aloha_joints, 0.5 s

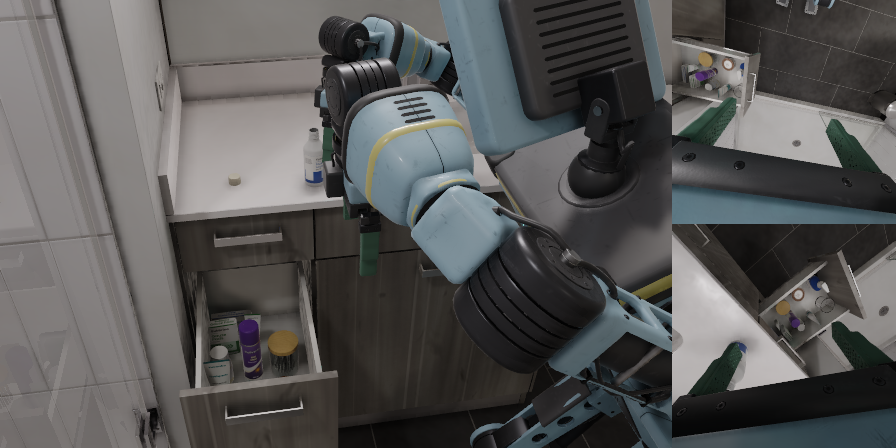R joints 116 87 -62 113 -75 104 -127, 395 -446 1039, 10 14 -99, 38 91 17, 110. L joints 154 9 -90 84 -56 99 -102, 432 -18 1151, 0 0 -100, 0 100 0, 110. Torso joints 377. Camera 570 644 1681, -13 -79 -60, -99 16 0
[2.682, 0.149, -1.564, 1.462, -0.986, 1.721, -1.781, 1.00, 2.026, 1.520, -1.078, 1.980, -1.310, 1.818, -2.218, 1.00, 0.377]

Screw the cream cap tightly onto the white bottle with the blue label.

[2.688, 0.149, -1.570, 1.460, -0.980, 1.718, -1.784, 1.00, 2.403, 1.389, -1.463, 1.969, -1.400, 1.831, -2.121, 1.00, 0.376]
